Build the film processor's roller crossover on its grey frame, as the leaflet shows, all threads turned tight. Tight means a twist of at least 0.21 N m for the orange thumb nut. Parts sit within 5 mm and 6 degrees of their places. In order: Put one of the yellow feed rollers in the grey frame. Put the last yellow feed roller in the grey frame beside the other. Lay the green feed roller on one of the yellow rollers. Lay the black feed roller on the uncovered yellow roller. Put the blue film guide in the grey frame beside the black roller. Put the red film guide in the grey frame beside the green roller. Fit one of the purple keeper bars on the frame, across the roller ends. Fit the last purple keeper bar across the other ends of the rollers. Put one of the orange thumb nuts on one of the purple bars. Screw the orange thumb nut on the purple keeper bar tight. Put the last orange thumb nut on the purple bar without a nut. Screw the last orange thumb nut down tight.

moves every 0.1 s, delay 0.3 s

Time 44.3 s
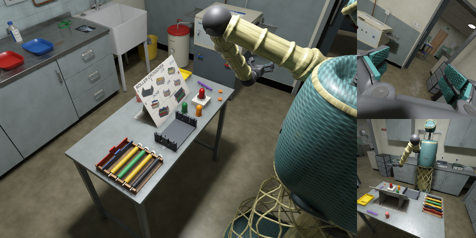C545 R631701576559507581579476444112e539601487

hold
B500500497
B500500489
B500500478
R502500500 B500500467
B500500458
R502500500 B500500449
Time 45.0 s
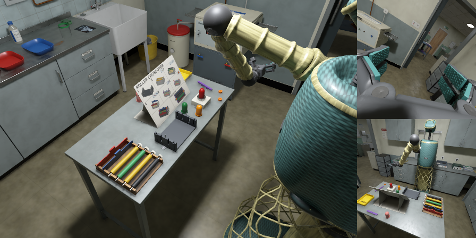C545 R635701576561507579578476442112e540601488

B500500441
B500500434
R501500500 B500500429
B500500425
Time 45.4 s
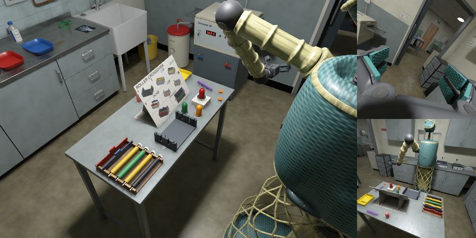C545 R661701576571507570569476432112e553601501

B500500422
R500499499 B500500422
B500500423
B500500425
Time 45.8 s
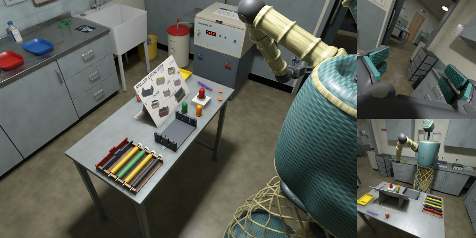C545 R702702568585507553553476418112e579601518

B500500429
B500500434
B500500441
B500500449
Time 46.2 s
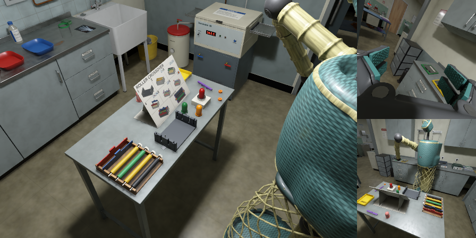C545 R742701550595507531532476408112e611601530

B500500458
R498500500 B500500468
R498500501 B500500478
R498499501 B500500489
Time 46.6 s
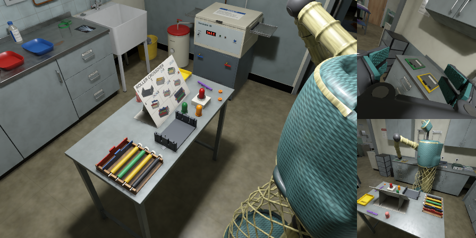C545 R768701531599507515516476404112e637601534

R498499501 B503500497
B512500501
B523500501
B534500500
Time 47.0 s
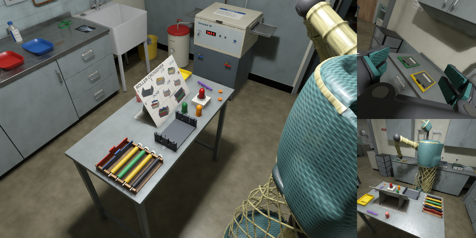C545 R775701524599507509511476403112e647601534

B543500501
B550500501
B555500500
B558500500
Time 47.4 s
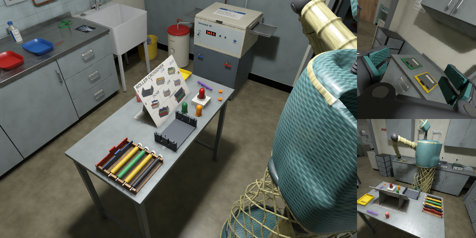C545 R772701536599507509511476403112e645601543

B558500501
B556500501
B551500500
B544500500
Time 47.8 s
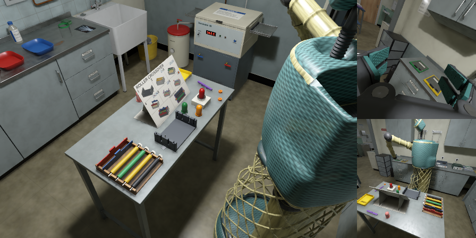C545 R766701560599507509511476403112e639601566

B535500501
B524500501
B512500500
B504500503
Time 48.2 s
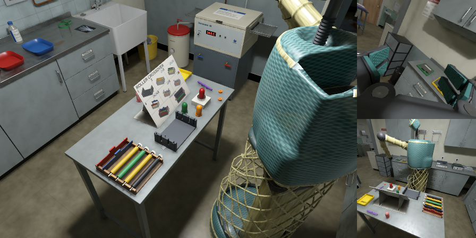C545 R761702579599507509511476403112e633601588

B500500510
B499500521
R497500502 B499500531
B500500541
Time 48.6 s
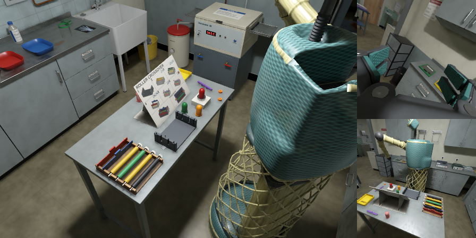C545 R759701586599507510512476404112e631601595

B500500550
B499500557
R499499500 B499500564
B500500570
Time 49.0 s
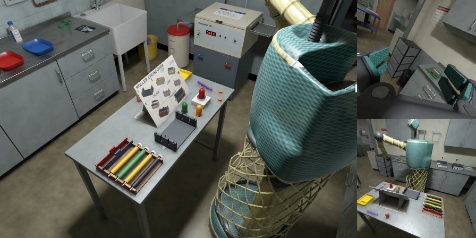C545 R743702599598507521522476405112e618601594

B500500574
B500500576
R499499499 B500500578
B500500578
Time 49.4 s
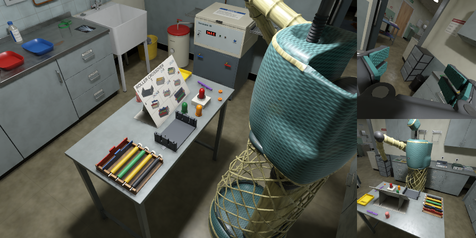C545 R711701619591507540540476412112e590601589

B500500577
B500500574
B500500570
R501500499 B500500564
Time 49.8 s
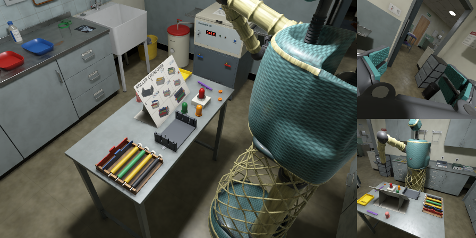C545 R668701633579507560560476424112e559601575

B500500557
B500500550
R501500500 B500500541
B500500531
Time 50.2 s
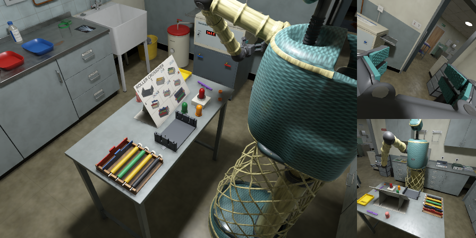C545 R630701637565507576575476438112e534601557

R502499500 B500500521
B500500511
R502500501
hold
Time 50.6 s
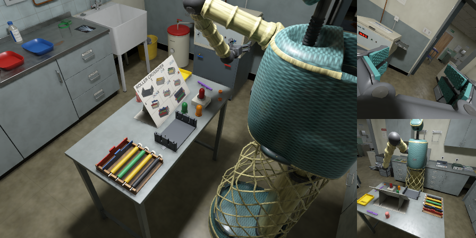C545 R608701635556507583581476447112e521601543

hold
hold
R499500498
R493501492498504502500
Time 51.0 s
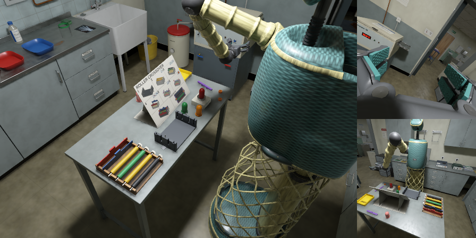C545 R607701635555507583582476448112e519601542

R487503485496507504497
R483503481496509505500
R481503479496510505494
R477505475495512507500e517465501
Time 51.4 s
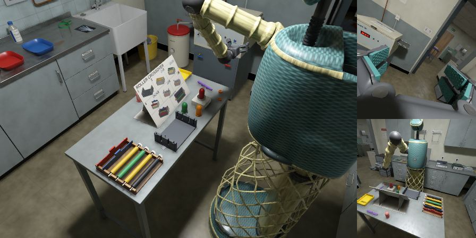C545 R606702634557509582581477446112e519599541

R474506471494514508500e523460508
R472506468493516509500
R470507467494516510495
R470507466495516509500
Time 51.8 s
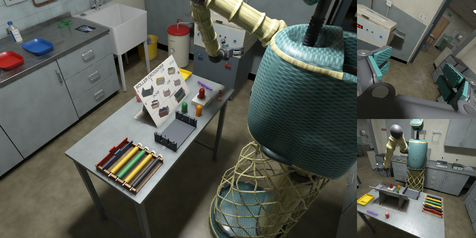C545 R595704623568521570573480435106e524587537

R470507465495517509497e521478520
R470507466496517510500e520482521
R470508466497517510497e516487518
R470508464497517509500e513491515
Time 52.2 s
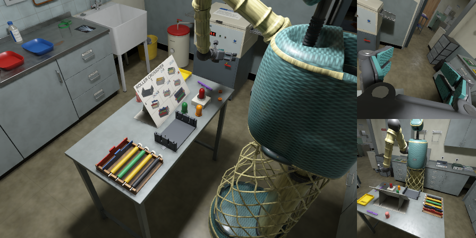C545 R582707608579536550558483421098e533573542

R469507463498517509497e511493514
R469507463499517509500e509496513
R469507463499517509497
R470508463499517508500
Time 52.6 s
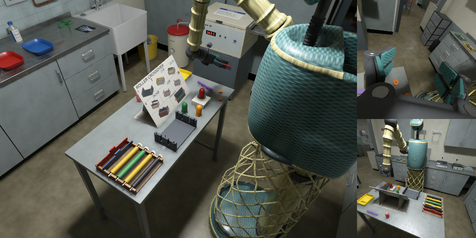C545 R568711593582550528539487409092e540567548

R469508462500518508497
R468508461500518508500
R468507461501518508497
R469507461502518507500
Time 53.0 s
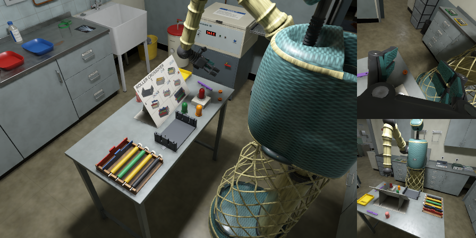C545 R555714577580560508517490402085e542566552

R469508461502518506497
R469508460502519506500
R469508460502519506497
R470508460502518505500
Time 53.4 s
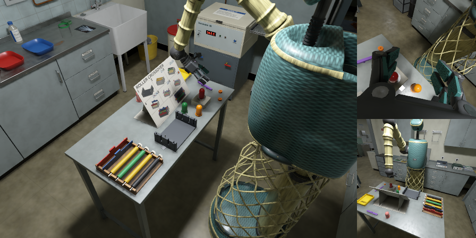C545 R541717560572568489492493401079e542566552

R470508460502518504497
R469508460502519504500
R470508460503519503497
R470507460503519502500
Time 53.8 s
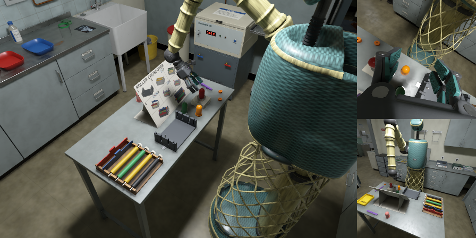C545 R527721542562574474466495406073e540568549

R470507459502520502497
R471508459502519502500
R471508460502519502497
R471508460502519501500
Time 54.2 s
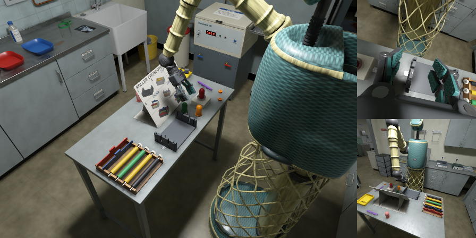C545 R513724525550578462442497419066e536570545

R472508460501519500497
R473508460501520500500
R473508460501520500497
R473507460500519500500
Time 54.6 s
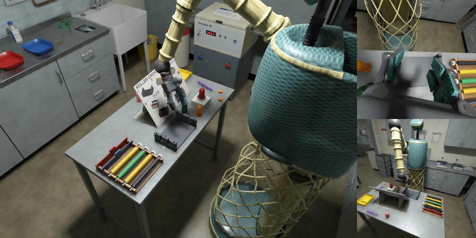C545 R500727507536580452422499438060e533573540

R473507460499519500497
R473507461499520500500
R474508462499519500497
R475507461499519500500
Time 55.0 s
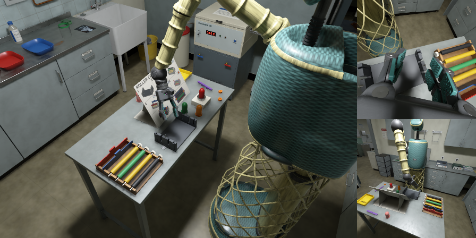C545 R488730489522580445407500463054e529577535

R475507461498519500497
R476507462497519500500
R476507462497519500497
R476507463497519500500
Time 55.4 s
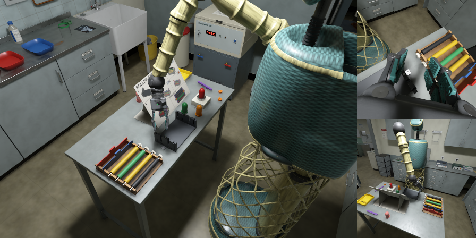C545 R476733472506580440400500490047e525582531

R476507463497519501500
R477508464497519501500
R478509465496519501495
R479511467496517502500
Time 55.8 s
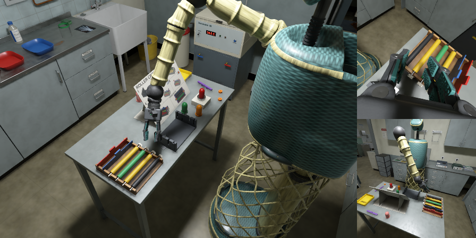C545 R465737456489577437402500518044e521589531

R481513471497515502500
R484517476498513501500e496578541
R486522480498512501500e498577529
R490522486498509501500e499565519
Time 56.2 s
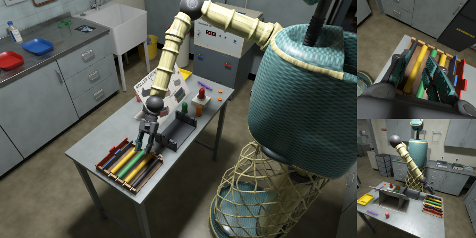C545 R457741442473574438408500540039e517607542

R495518494
R499511499
hold
R500501500
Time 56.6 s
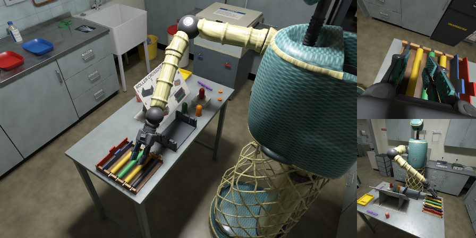C545 R451750433462572442417501555039e515636552

hold
hold
hold
R496507503501500501500
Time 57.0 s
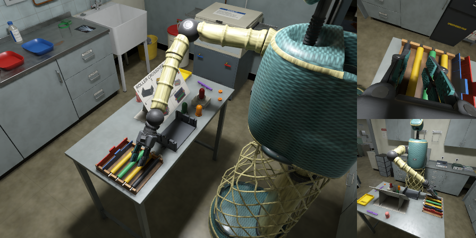C545 R451752433462572442417500555039e515641553

R493516505501501501500
R495524504
R498528502
R500524500
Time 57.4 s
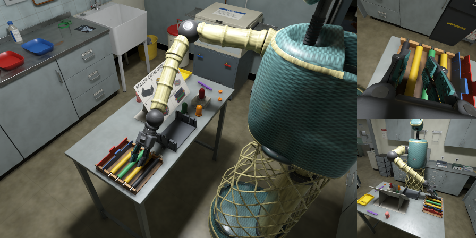C545 R450754434461572443417499555039e515642553

R501517499
R500509500
hold
hold
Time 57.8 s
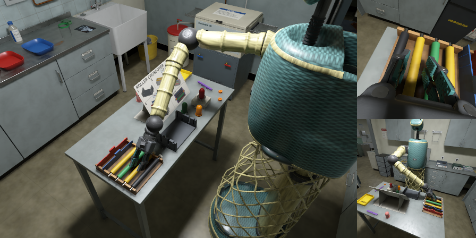C545 R449765434461572443417499556039e515652553

R500499500500500500461
hold
hold
hold
